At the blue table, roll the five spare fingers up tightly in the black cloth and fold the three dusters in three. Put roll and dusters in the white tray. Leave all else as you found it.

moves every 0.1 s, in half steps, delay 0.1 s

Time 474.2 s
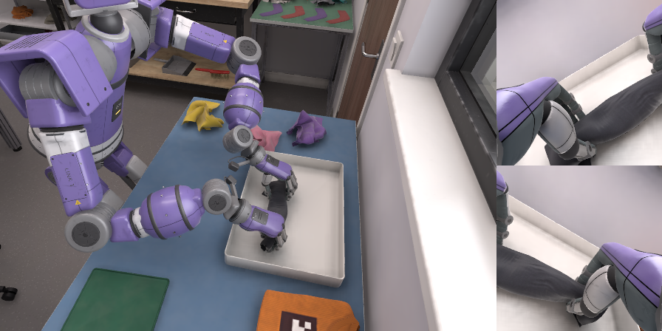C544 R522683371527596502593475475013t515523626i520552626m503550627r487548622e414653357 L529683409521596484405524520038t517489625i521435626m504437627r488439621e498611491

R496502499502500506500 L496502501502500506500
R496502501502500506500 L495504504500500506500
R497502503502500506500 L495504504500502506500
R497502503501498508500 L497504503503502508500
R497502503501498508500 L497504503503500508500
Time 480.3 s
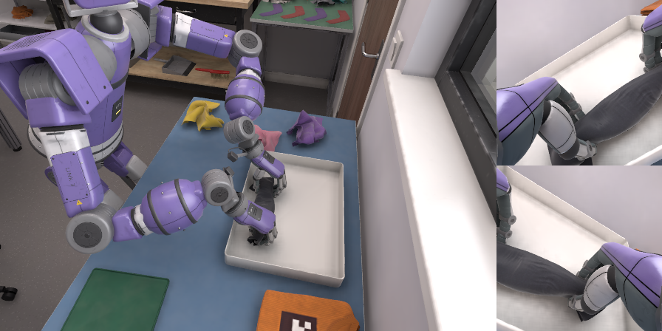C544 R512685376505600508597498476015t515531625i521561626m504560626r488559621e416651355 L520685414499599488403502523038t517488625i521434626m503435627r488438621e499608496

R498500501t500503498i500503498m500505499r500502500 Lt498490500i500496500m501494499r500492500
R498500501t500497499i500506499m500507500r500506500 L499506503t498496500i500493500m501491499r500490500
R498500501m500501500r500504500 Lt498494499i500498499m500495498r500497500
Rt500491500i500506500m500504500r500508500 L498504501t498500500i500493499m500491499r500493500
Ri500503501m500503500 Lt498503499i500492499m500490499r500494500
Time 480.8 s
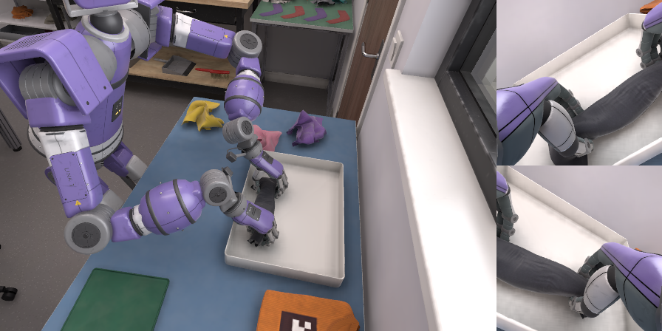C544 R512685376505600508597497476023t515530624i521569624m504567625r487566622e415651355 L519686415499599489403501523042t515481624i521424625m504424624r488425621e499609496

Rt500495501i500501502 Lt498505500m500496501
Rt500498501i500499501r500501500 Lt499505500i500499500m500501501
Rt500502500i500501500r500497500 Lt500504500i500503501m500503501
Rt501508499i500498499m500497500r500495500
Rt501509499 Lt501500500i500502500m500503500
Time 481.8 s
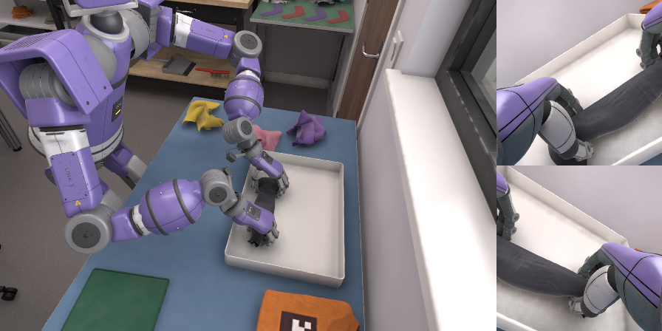C544 R512685376505600508597497476023t515530624i521569625m504568625r488565622e415651355 L519685415499599489403502523051t515486624i521420625m504420625r488420621e499609496

hold
Ri500501500
Rt500499501i500501501 L500500500
R500496500t500497501m500501501r500502500 L500496500
R500488500t500494501i500502501m500504501r500507500 L500490500t500501500i500499500m499500501r500499500
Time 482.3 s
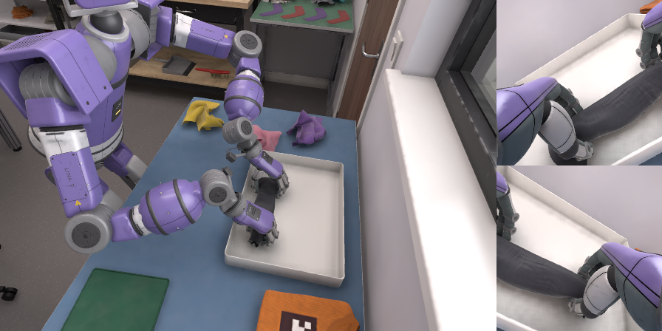C544 R512685376505600508597497476026t515528624i521570625m504568625r488565622e415651355 L519685415499599489403502523051t515486624i521420625m504421625r488420621e499609496

R500480500t500493500i500502500m500505500r500508500 L502480499
R500474500t500495500m500503500 L502474499i500499500m500498500r500499500
R500468500t500496500i500503500m500503500r500504500 L502468499i500499500
R499468498i500503500m500503500r500503500 L501466502e506474504
R499466496499498503500t500497500r500503500 L499466504502500499500
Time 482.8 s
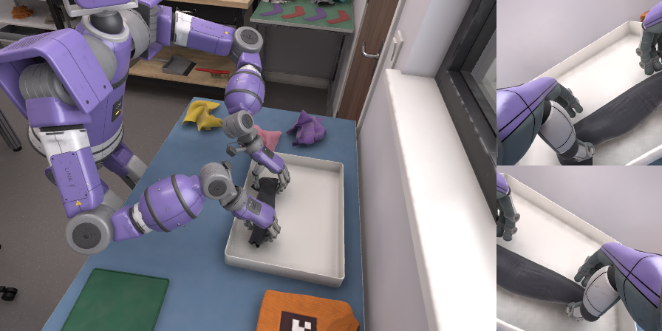C544 R512679376505600508597497476038t515520624i521573626m504573626r487574622e417650354 L519679415499599489403502523053t515487624i521419625m504419625r488419621e499606497

R497466492i500502500m500503500r500503500 L499468511504500501500
R495468491499500503500t500498500 L501468515504502501500
R494470487498500501500i500502500 L503468520504502499500
R493470485496500501500t500499500i500501500 L502470525506500498500
R492470484 L500472525506500500500
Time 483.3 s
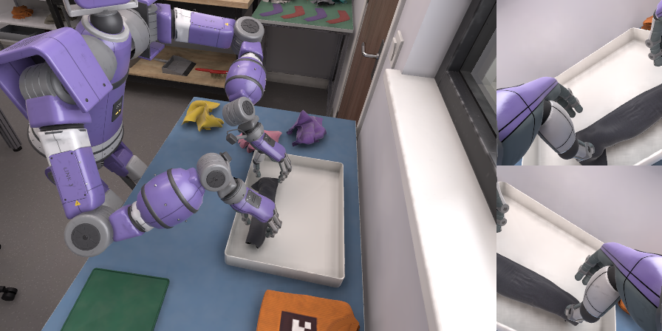C544 R510670374503600506597498477044t515518624i521576626m504577626r487577622e419648351 L520670419500600492403502524053t515487624i521419625m504419625r488419621e500600500

R492474484496500501500 L500474525504500501500
R492476484 L500476525504500499500
R490478482 L500478525504500499500e499476517
R489480480498500501500 L500480525
R487480481 L501480527503500501500
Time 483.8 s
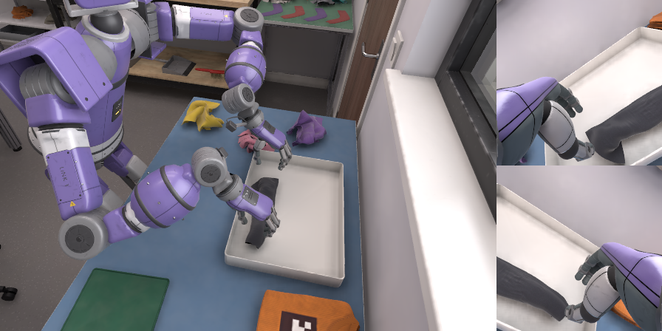C544 R508664369503600504597498477044t515517624i521577626m504577626r487577622e419645347 L520664426500600496403501524053t515487624i521419625m504419625r488419621e500594506

R487480479496500501500 L501480527504500499500
R484482478 L499480530
R484484476 L497484530
R481484475498500501500 L499484534503500501500
R481484475 L499484534
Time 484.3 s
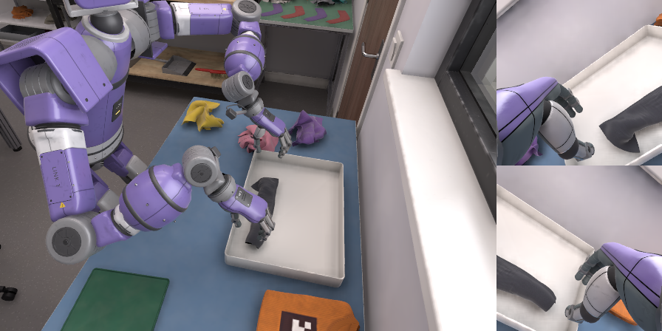C544 R504659363502600502597498477044t515517624i521577626m504577626r487577622e416642343 L520659434501600498403501524053t515487624i521419625m504419625r488419621e498590513

R480484473498500501500 L501486534502500499500
R479488473 L499488534502500499500e488488527
R479492475499500503500 L498490532e488486527
R485492480 L498492526502500499500
R491496486498500501500 L500496519
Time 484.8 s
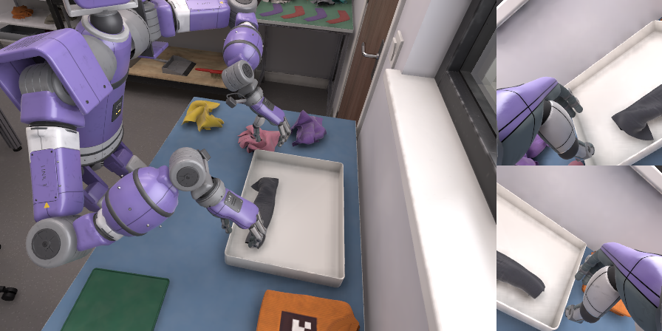C544 R499655356501600500597499477044t515517624i521577626m504577626r487577622e410638338 L519655443501600499403501524053t515487624i521419625m504419625r488419621e495587522

R495498491 L501498510
hold
L501500502
R500500500
hold
R501500502501500502500t500498500i500501500m500501500r500501500 L499500498501500502500t500502500i500499500m500499500r500499500
R504500507501500504500 L501500489499500504500
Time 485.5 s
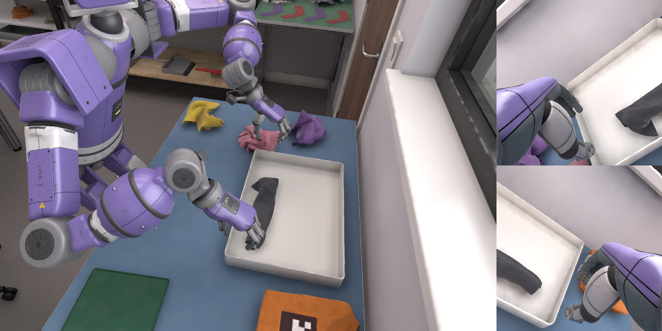C544 R497655355501600500597499477044t515517624i521577626m504577626r487577622e408637337 L519655445501600500403501524053t515487624i521419625m504419625r488419621e494587524

R511502513505500509500t500496500i500504500m500504500r500504500 L503500478499500509500t500504500i500497500m500497500r500496500
R518502523509498516500r500504500 L505502465497502518500i500497500m500497500
R525502532513498519500t500497500i500503500m500503500 L505504452497504524500t501503500i500496500m500496500r500496500
R527504537516498522500t500495500i500505500m500505500r500505500 L505504444496502527500t501504500i500496500m500496500r500496500
R528506539516498524500t500497500i500503500m500503500r500503500 L506506441497502528500e518496448
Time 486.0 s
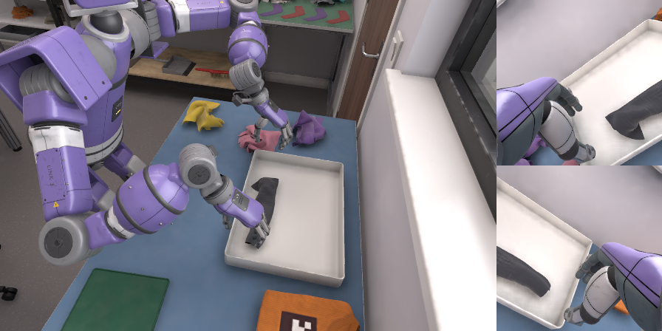C544 R501655360491599506597510478053t515513624i521580626m504581626r487581622e418638339 L520655438489599499404490525061t515491624i521415625m504415625r488414621e497586518

R528508539514498523500t500493500i500507500m500507500r500507500 L506508443497502528500t500505500i500496500m500496500r500496500
R527510537513498521500t500497500i500503500m500503500r500503500 L504510448498502526500t500503500
R524510534513498519500t501493500i500507500m500506500r500506500 L503510451497502522500t500504500i500496500m500495500r500496500
R521512533513498519500t501496500i500503500m500503500r500503500 L502512455496502520500m500497500
R518516530512498517500t500494500i500506500m500506500r500506500e535492518 L503514459496502520500t500504500i500496500m500496500r500496500
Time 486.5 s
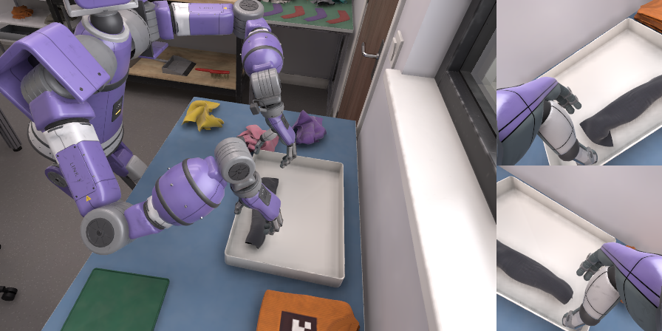C544 R507657370471594519593533482067t515506624i521588626m504588626r487588622e434637347 L520657423465594497410467527072t515497624i521410625m504409625r488409622e501588504

R517518526509498514500t500496500e529488511 L503518465497502518500
R513516521508498512500t500495500i500504500m500505500r500505500 L503518470498502513500t500503500i500497500m500497500r500497500
R510518518508500510500t500496500i500503500m500504500r500504500 L500518475497500511500t500503500i500497500m500497500r500497500
R509520514504500507500 L499520479499500509500r500498500
R508522510504500505500i500502500 L501522485500500506500
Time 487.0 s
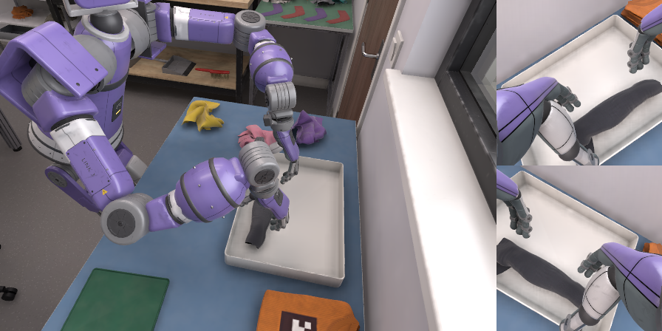C544 R511661377458587526588546488082t515498624i521595626m504595626r487596622e442636351 L520662413451587496416454529082t515502624i521404625m504404625r488404622e501593495

R504524507 L501522489499500504500
R503526503501500502500 L501526496499500503500
R501532502 L499532498
R498538501 L498538501e498514494
R498542501 L499542503
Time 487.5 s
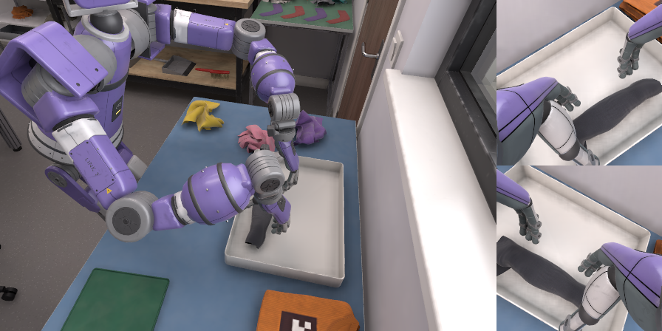C544 R512668379455585528586549488085t515497624i521597626m504597626r487597622e442637353 L520668411447585495418451530085t515503624i521403625m504403625r488403622e501598491

R498538501 L500536500500500500500
R498532501 L498532501
R498524501 L498524501
R500514500 L500516500
R500508500 L500510500
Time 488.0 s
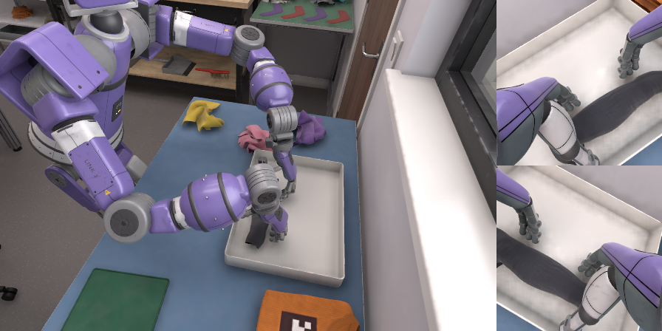C544 R511677379455585528586549488085t515497624i521597626m504597626r487597622e440640354 L519677411447585496418451530085t515503624i521403625m504403625r488403622e500602490

hold
hold
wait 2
L498500501
R496500499 L496500501
R494500500 L494500502
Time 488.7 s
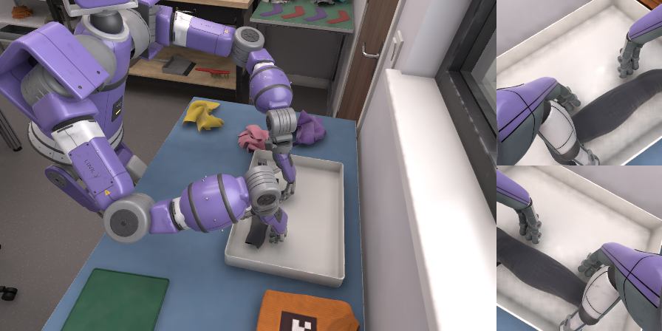C544 R511678379455585528586549488085t515497624i521597626m504597626r487597622e440640354 L519679411447585496418451530085t515503624i521403625m504403625r488403622e500603489

R492500503 L492498501
R491500503 L492498501
R488502502 L491500503
R488500502 L489500504
R488500502 L490500501
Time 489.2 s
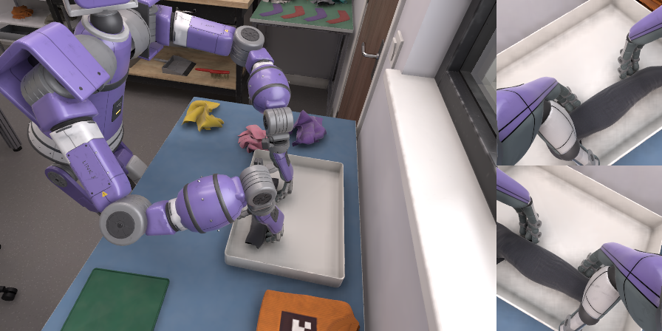C544 R509679380455585528586549488085t515497624i521597626m504597626r487597622e438641354 L517678412447585496418451530085t515503624i521403625m504403625r488403622e500603491

R488500502 L491500503
R489500504 L491500503
R489500504 L491500503
R491500503 L488500502
R490500501 L488500502
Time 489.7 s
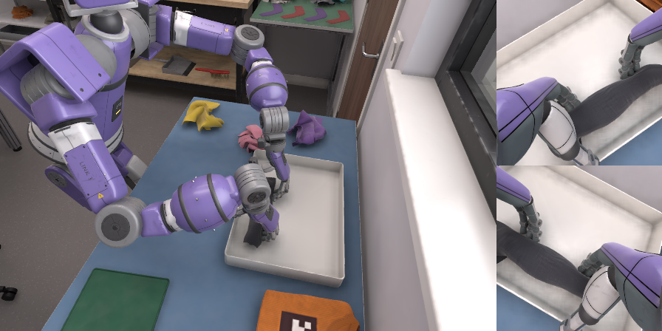C544 R506678380456585528586549488085t515497624i521597626m504597626r487597622e435642353 L514678413447585495418451530085t515503624i521403625m504403625r488403622e500603492

R488500502 L490500501
R489500504 L491500503
R489500504 L491500503
R488500502 L491500503
R490500501 L488500502e503492501
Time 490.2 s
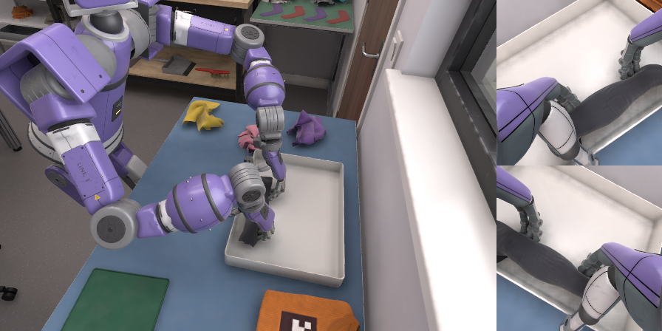C544 R503678381455585528586549488085t515497624i521597626m504597626r487597622e433643352 L512678413447585496418451530085t515503624i521403625m504403625r488403622e500603493

R490500501 L488500502
R489500504 L490500501
R489500504 L491500503
R491500503 L491500503
R490500501 L492500503
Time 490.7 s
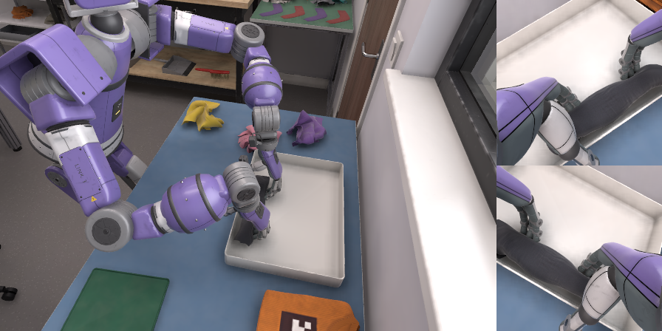C544 R500678382456585528586549488085t515497624i521597626m504597626r487597622e430644352 L509678414447585496418451530085t515503624i521403625m504403625r488403622e500602494

R492500501503500501500 L492500501
R494500502 Lm500501500
R496500501 L496500501i499501500
hold
hold
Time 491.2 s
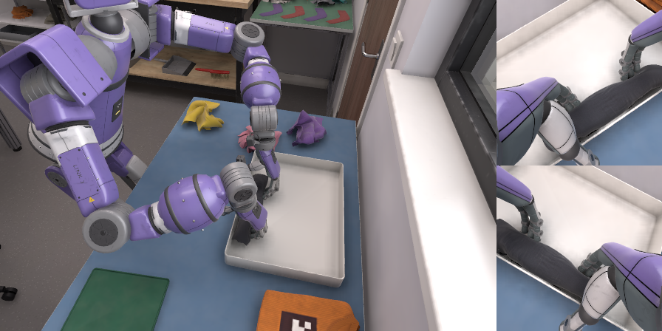C544 R498678382455585529586549489085t515497624i521597626m504597626r487597622e429644351 L507678414447585496418451530085t515503624i521403625m504403625r488403622e500602495

hold
R506496498 L506496498
R511490496 L509490497
R516480497 L516480497
R516470497497500499500t500502500i500499500m500498500r500498500 L518470496501500497500t500498500i501502500m500502500r500502500
R513456494496500495500i499500500m500500499r500495500 L515456499502500493500t500494501i500504501m500501500r500506500
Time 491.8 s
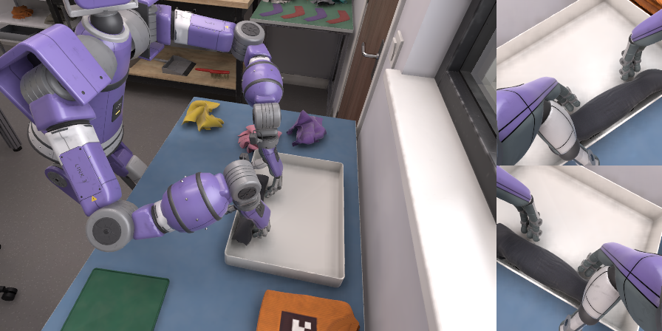C544 R501675381455585528586549489085t515497624i521597626m504597626r487597622e431643351 L510675414447585496418451530084t515503624i520404625m504404625r488403622e501601495

R508446491493502492500t500507501i500497501m500498500 L511444503501498489500t500497500i500503500m500502500r500502500
R504442488492502488500t500503500i500497500m500496500 L509442508502498487500t500498500m500501500r500502500
R501444489492502488500t500503499m500495500r500498500e502476474 L506446511502498487500t500493500i500503500m500502500r500502500e503458516
R500448487494500487500t500501499i500499499e497474472 L504450513500500487500t500498500m500504500
R498456488496500487500t500502500i500498499m500497500r500497500e492480477 L503458516500502487500t500496500i500503500m500502500r500503500
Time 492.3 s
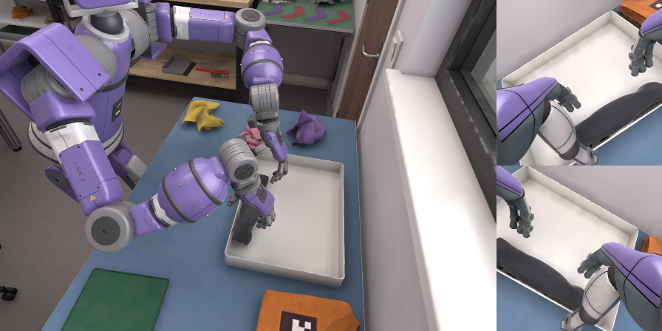C544 R502661379464590523590540484075t515503624i521593626m504592625r487592622e434639348 L513661415457590496413460528073t515496625i521409626m504406625r488408622e501592497

R498460488497500486500i500497499r500498500e490480476 L503464520500504487500t500501500i500501500m500502500
R498462488497498486500t500503500i500495500m500497500r500497500e487474468 L502466525499506490500t500499500r500502500
R497464486497498486500t500505500i500498501m500499500e489476472 L505466528499508490500t500493500i500503500m500503500
R496466487497498486500t500501500i500497500m500498500 L506466532498512488500t500498500m500505500r500502500
R496466487497498486500t500502500i500497500r500499500 L508468535500514487500t500497500i500502500m500502500r500502500
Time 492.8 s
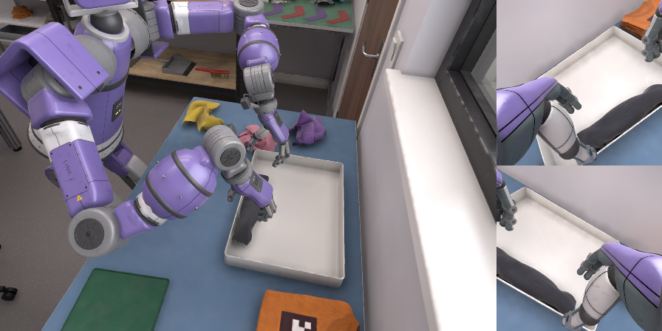C544 R502651375476595520595528485067t515507624i521589626m504589625r487588622e431633340 L514652422467594497411470533065t515492625i521412626m504410625r488411622e501585505

R497468484497498486500t500507500i500494500m500497500r500498500 L508472537501516489500t500501500i500501500m500502500r500502500
R496470482497496484500t500501500i500499500m500499500 L508474542501518489500t500498500r500502500
R494474483497496484500t500506500i500496500m500497500r500498500 L509476546501520489500t500493500i500504500m500502500r500502500
R494476483496496482500t500498500i500501500m500499500 L510480549501522489500t499500500i500501500m500501500
R494480483496496482500t500499500i501500500r500499500 L510484549499522490500t500495500i500504500m500503500r500501500
